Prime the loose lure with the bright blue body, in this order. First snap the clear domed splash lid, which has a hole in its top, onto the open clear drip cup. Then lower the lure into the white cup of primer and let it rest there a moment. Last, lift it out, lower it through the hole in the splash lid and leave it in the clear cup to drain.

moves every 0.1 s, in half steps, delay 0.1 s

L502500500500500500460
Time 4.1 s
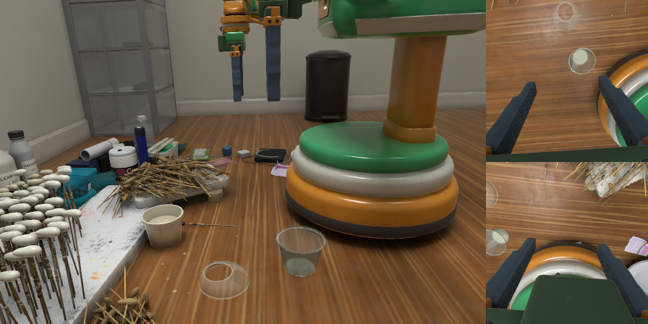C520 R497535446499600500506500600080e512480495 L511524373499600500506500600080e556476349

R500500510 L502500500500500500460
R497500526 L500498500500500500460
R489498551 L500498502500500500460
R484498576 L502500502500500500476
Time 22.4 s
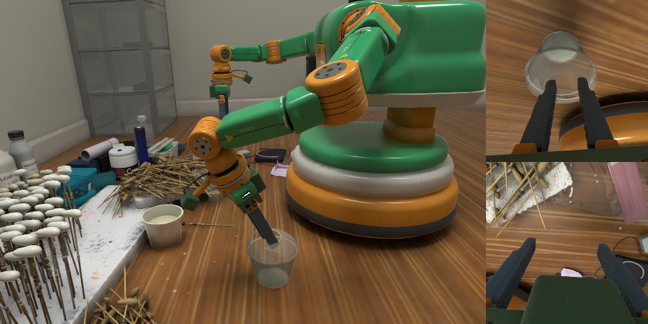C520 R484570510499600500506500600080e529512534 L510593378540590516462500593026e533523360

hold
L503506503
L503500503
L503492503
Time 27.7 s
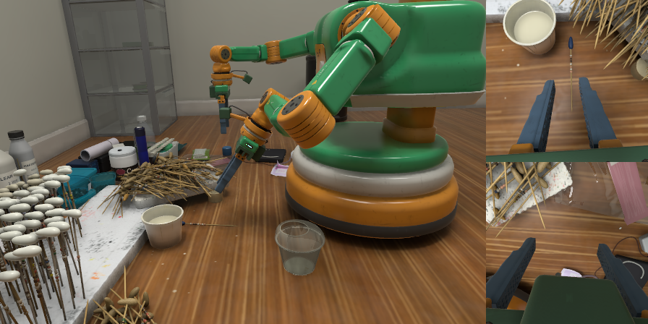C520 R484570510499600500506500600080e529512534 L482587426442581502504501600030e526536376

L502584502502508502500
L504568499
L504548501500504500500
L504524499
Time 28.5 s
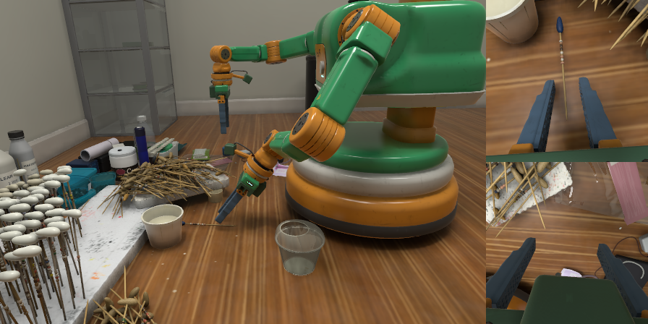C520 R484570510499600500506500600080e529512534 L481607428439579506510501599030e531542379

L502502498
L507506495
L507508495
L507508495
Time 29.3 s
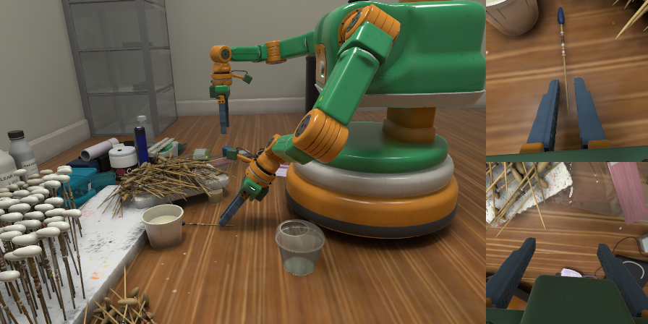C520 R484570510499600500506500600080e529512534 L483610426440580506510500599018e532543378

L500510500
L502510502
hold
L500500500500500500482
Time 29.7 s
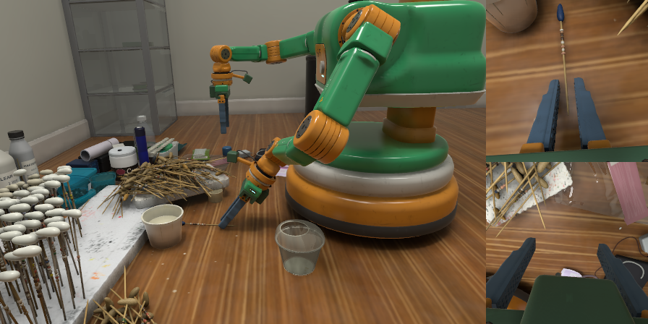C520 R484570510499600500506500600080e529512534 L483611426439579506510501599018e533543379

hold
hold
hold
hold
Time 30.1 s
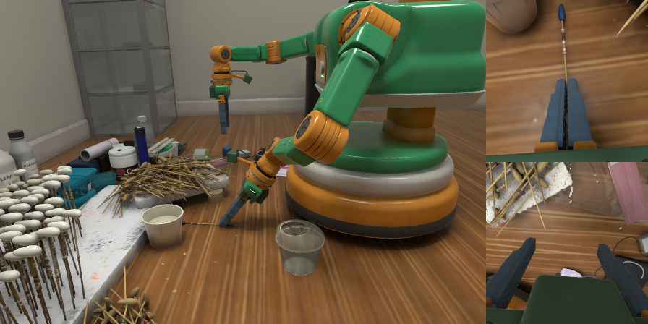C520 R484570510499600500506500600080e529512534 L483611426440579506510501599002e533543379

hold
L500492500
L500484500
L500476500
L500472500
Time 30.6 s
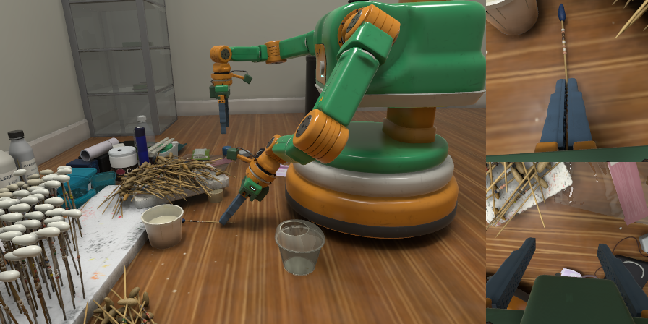C520 R484570510499600500506500600080e529512534 L483608427440580506510501599002e532542378

L500482500
hold
hold
L500484500501500496500
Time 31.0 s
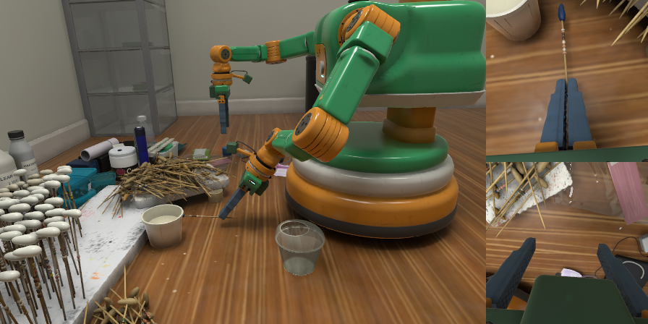C520 R484570510499600500506500600080e529512534 L483606426440579506510501599002e532542377

L498466498500498490500
L495440497499498484500
L495420495499498477500
L491410492496498471500
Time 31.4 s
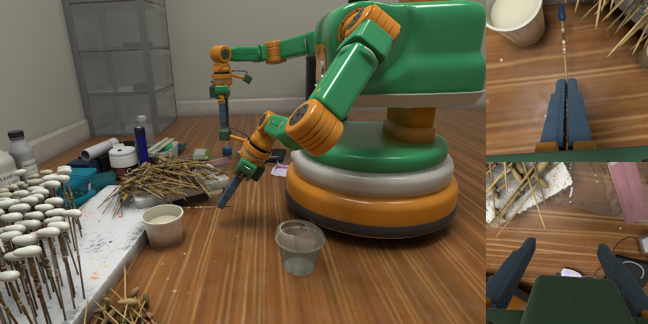C520 R484570510499600500506500600080e529512534 L483593426450586505509499600002e527536375

L486408487495498466500e448442505
L474420476494498460500
L461436463493496456500
L453452459495496456500
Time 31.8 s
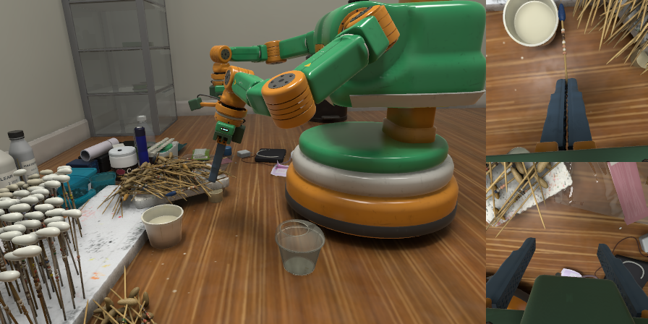C520 R484570510499600500506500600080e529512534 L477576421478598501507500600002e516524377

L452466459497496458500
L457476462497496465500
L467484471497498477500
L479492481497500487500
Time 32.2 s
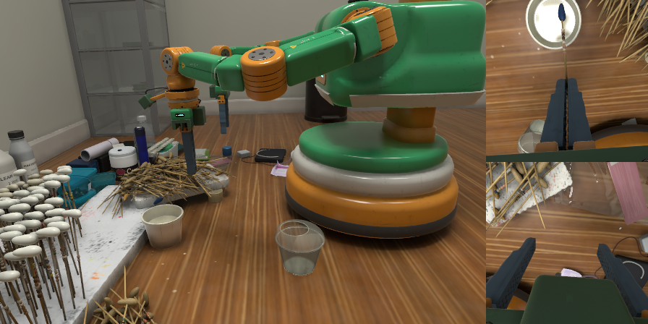C520 R484570510499600500506500600080e529512534 L469570414504600501505498600002e510517385

L490498490
hold
hold
hold
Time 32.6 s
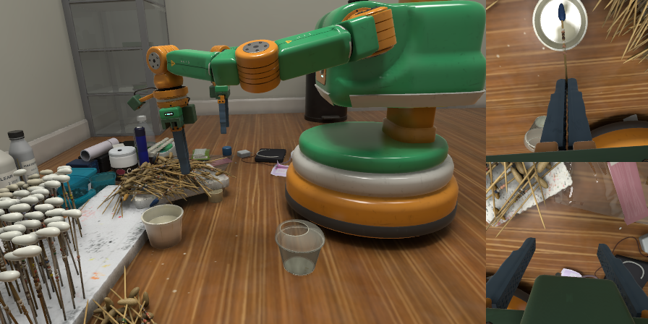C520 R484570510499600500506500600080e529512534 L467569412508600500506499600002e508514390

L500516498
L500534498
L502552498
L501564496
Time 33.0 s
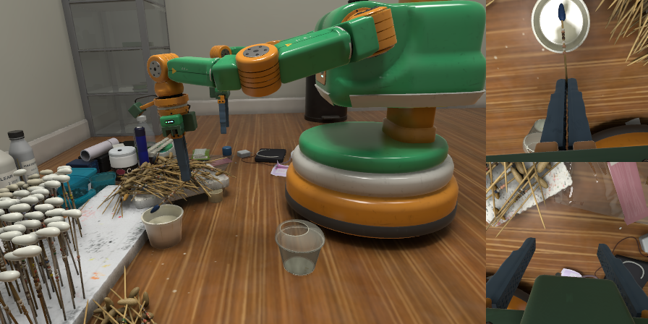C520 R484570510499600500506500600080e529512534 L467576412508600500505500600002e508517391

L500556498500500500500
L500540500
L500522500
L500510500
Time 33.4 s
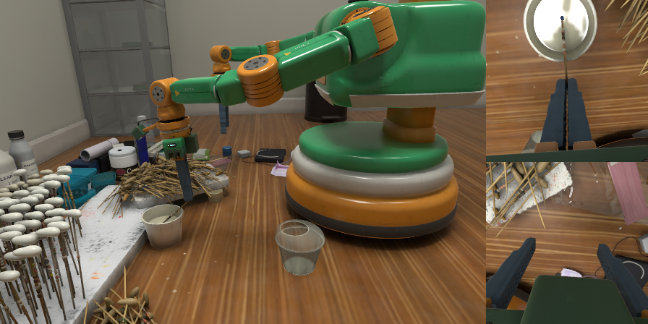C520 R484570510499600500506500600080e529512534 L467586412509600500505500600002e509520393

hold
hold
hold
hold
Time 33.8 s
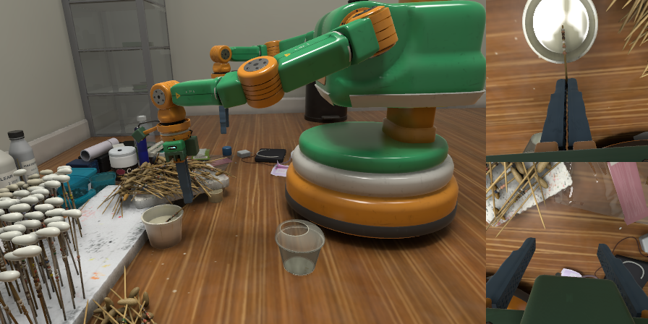C520 R484570510499600500506500600080e529512534 L467586412508600500505500600002e509521393

L500500498500500500524
hold
hold
hold
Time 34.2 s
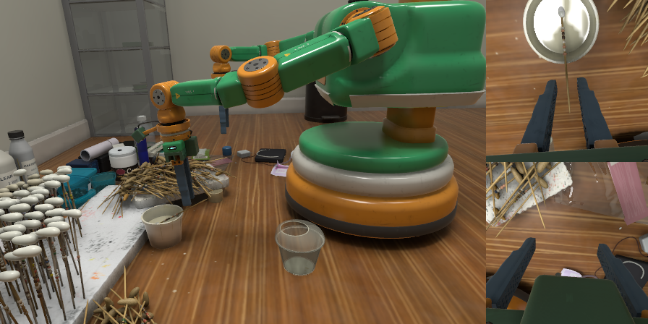C520 R484570510499600500506500600080e529512534 L467587412509600500505500600026e509521393

hold
hold
hold
hold
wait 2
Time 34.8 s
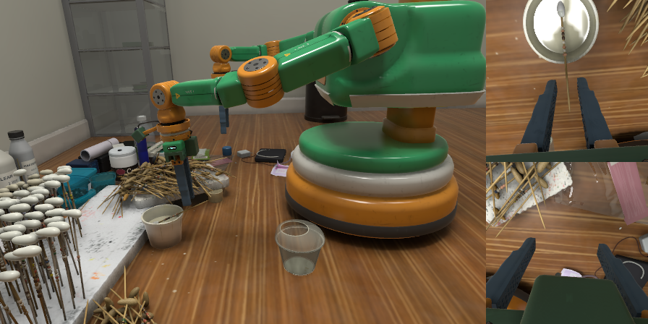C520 R484570510499600500506500600080e529512534 L467586412509600500505500600026e509521393

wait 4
L506502501499500504500
L510506500501500506500
L516512499502500511500
L522516501501500515500
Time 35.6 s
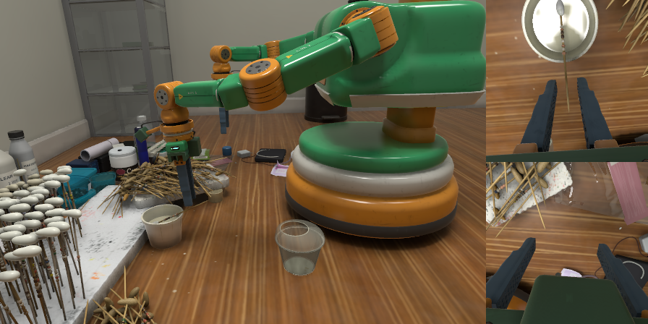C520 R484570510499600500506500600080e529512534 L468587412506600500505500600026e510522390

L522516501501500513500
L518512500502500509500
L512506501501500504500
L504502501
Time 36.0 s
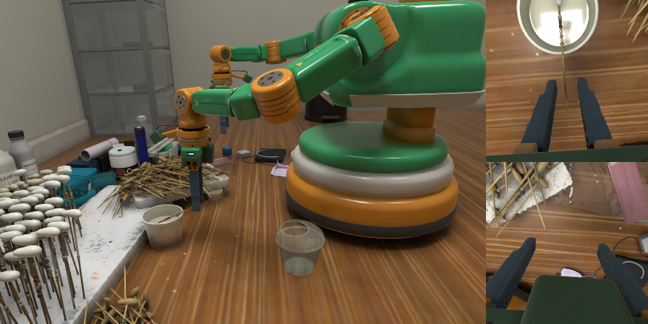C520 R484570510499600500506500600080e529512534 L472590412496600500505500600026e515526382

hold
hold
hold
L500500500500500500474
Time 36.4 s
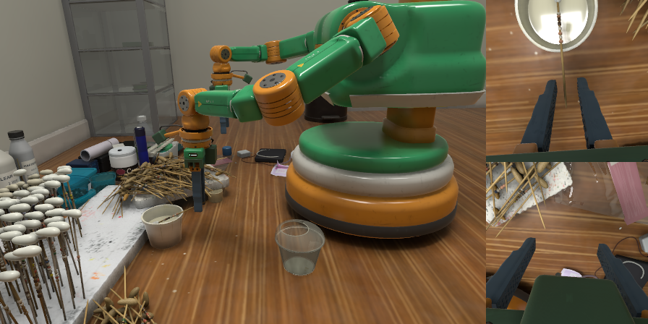C520 R484570510499600500506500600080e529512534 L473591412496600500505500600026e516526381

hold
hold
hold
hold
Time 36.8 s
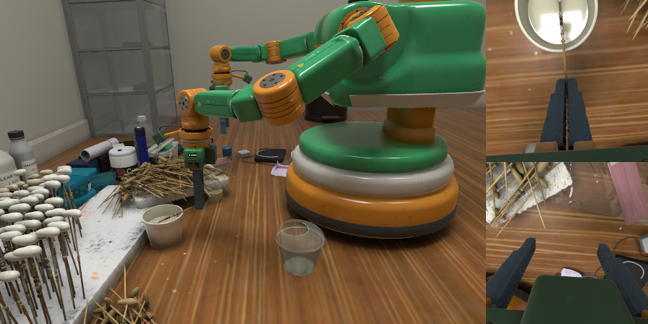C520 R484570510499600500506500600080e529512534 L473591412496600500505500600002e515527381

hold
L505490503500496498500
L511478506501492496500
L516460512500484490500
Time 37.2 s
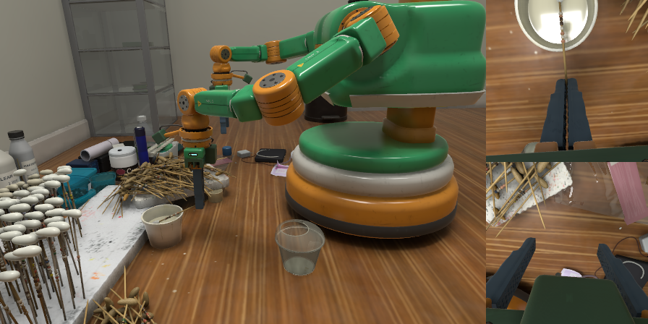C520 R484570510499600500506500600080e529512534 L474589412497600500503500600002e515526381

L521444517499478484500
L529434518501472478500
L535428516503464474500e484468507
L549428508506456471500e490460488
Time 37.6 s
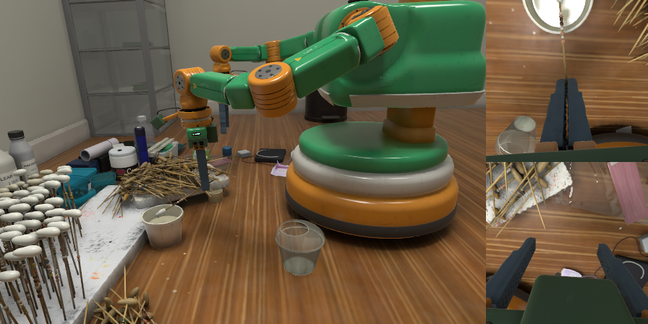C520 R484570510499600500506500600080e529512534 L478579415507600501488500599002e513523383

L563432501509452467500e503460468
L578444490513450466500e520468445
L588460480518450465500e542486427
L595470469522450466500e563494417
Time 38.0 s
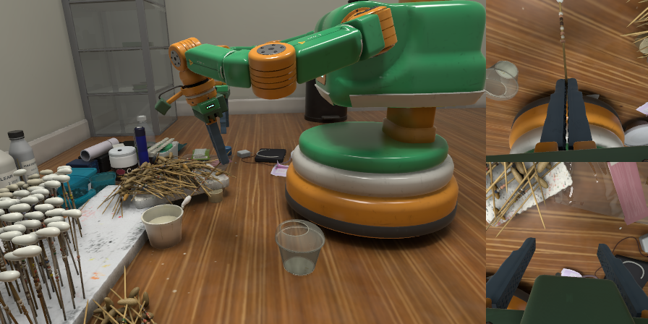C520 R484570510499600500506500600080e529512534 L493563415528595517451499587002e517514371

L596474461521452468500e583498416
L593478457522454472500e603486418
L592480452524454474500e618464427
L584482451523458476500
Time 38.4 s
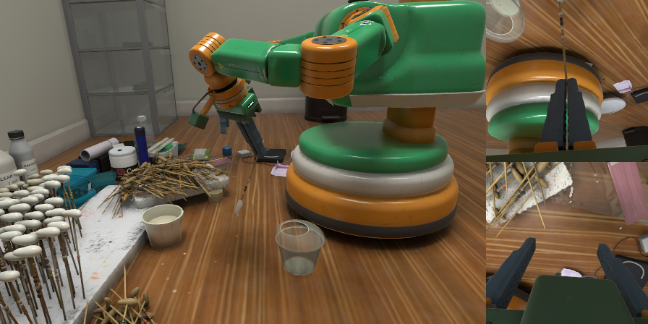C520 R484570510499600500506500600080e529512534 L511559408535584541426498567002e533512357

L576486453520464482500
L557490463515474487500
L536494477510484492500
L519498488
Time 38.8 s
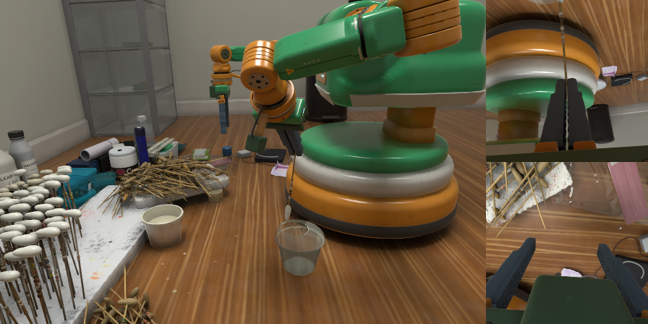C520 R484570510499600500506500600080e529512534 L526555398530572562410500544002e555500349

L507500495500498498500
hold
hold
L498512498
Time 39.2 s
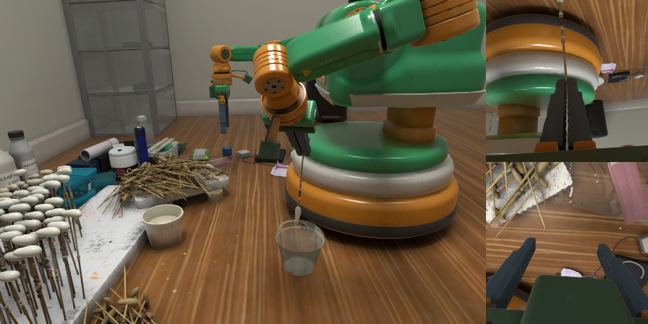C520 R484570510499600500506500600080e529512534 L529555397530570565409501541002e558498349

L497526495
L495544493
L494560491500500502500
L494570489
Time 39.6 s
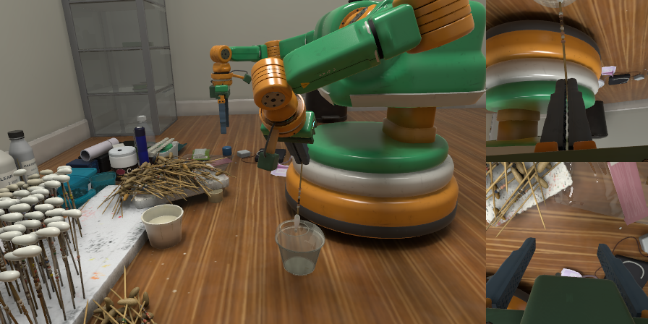C520 R484570510499600500506500600080e529512534 L528563396530569565409501541002e555501349

L496572489
L498562491
L497548493
L497530495
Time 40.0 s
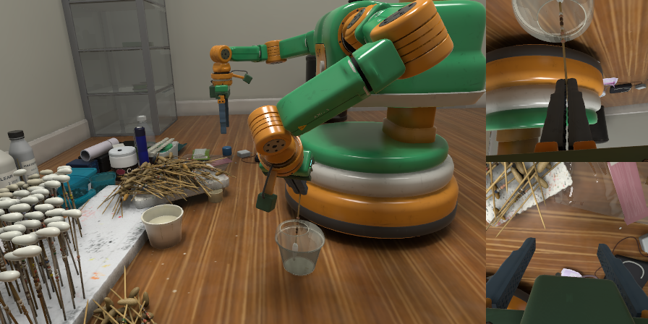C520 R484570510499600500506500600080e529512534 L527577394530569566409500541002e550508350

L498516498
hold
hold
hold
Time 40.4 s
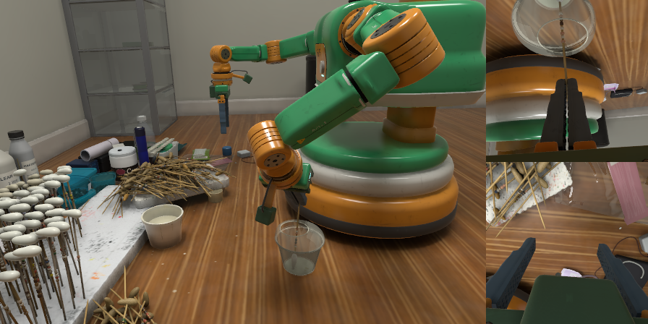C520 R484570510499600500506500600080e529512534 L526580393530570565409500541002e549509350

hold
hold
hold
hold
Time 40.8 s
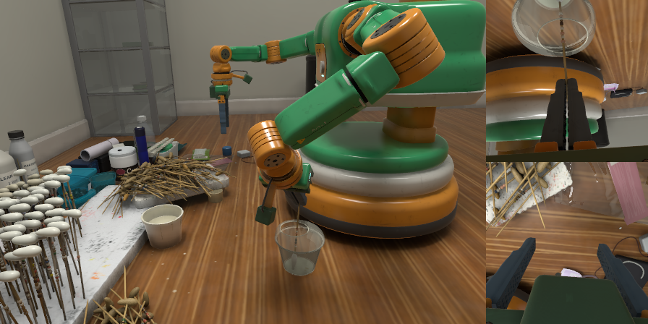C520 R484570510499600500506500600080e529512534 L526580393530570565409500541002e550509350

hold
L500500500
hold
hold
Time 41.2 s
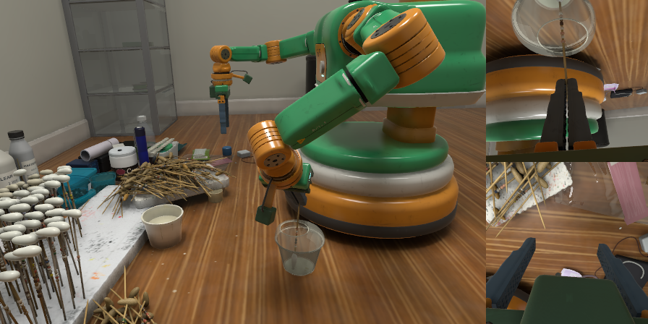C520 R484570510499600500506500600080e529512534 L526580393529570565409500541002e550509350

hold
hold
hold
hold
